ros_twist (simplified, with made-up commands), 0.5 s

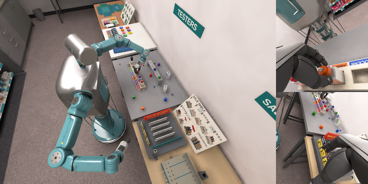R 280 -484 188, 0 0 -100, 51 86 0, 96, tips 15 -12 123, 21 106 124, 4 106 125. L 444 301 99, -2 1 -100, 73 68 -1, 27, tips 16 -26 125, 24 -68 126, 6 -68 125. Base. Camera 380 -660 1114, 3 56 -83, 100 -9 -2

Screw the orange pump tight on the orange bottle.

right_twist: {linear: {x: 0.000, y: 0.000, z: 0.000}, angular: {x: 0.00, y: 0.00, z: 0.00}}
right_gripper: {position: 0.096}
right_thumb: {thumb_x: 0.000, thumb_y: 0.000, thumb_z: 0.000}
right_index: {index_x: 0.000, index_y: 0.000, index_z: 0.000}
right_middle: {middle_x: 0.000, middle_y: 0.000, middle_z: 0.000}
left_twist: {linear: {x: -0.002, y: 0.001, z: 0.001}, angular: {x: 0.01, y: -0.03, z: 2.04}}
left_gripper: {position: 0.036}
left_thumb: {thumb_x: -0.001, thumb_y: 0.001, thumb_z: -0.002}
left_index: {index_x: 0.000, index_y: -0.001, index_z: 0.000}
left_middle: {middle_x: 0.000, middle_y: 0.000, middle_z: 0.000}
cmd_vel: {linear: {x: 0.000, y: 0.000}, angular: {z: 0.000}}
